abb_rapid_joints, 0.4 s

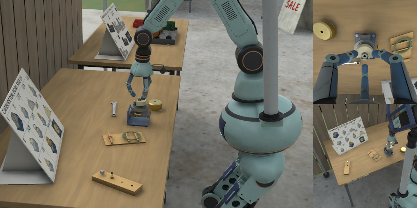R joints -1 18 118 -3 34 -57, 413 4 130, 3 -2 -100, 50 87 0, 39, tips 0 -28 146, 24 14 146, -23 14 146. Torso joints 277. Base. Camera 198 1832 852, 7 -92 -38, -99 -10 4
MoveAbsJ [-1.2,18.5,118.4,-2.5,33.7,-57.0], vmax, fine, tool0;
g_MoveTo 38.9;
Set_thumb [0.0,-27.6,146.2];
Set_index [23.8,13.9,146.3];
Set_middle [-23.4,13.7,146.4];
Set_torso [276.5];
Set_base [0.0,0.0,0.0];

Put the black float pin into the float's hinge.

MoveAbsJ [-1.2,17.7,118.1,-2.4,34.8,-57.1], vmax, fine, tool0;
g_MoveTo 39.7;
Set_thumb [0.0,-27.9,146.3];
Set_index [24.3,14.1,146.5];
Set_middle [-23.9,13.8,146.5];
Set_base [-0.2,0.0,0.0];
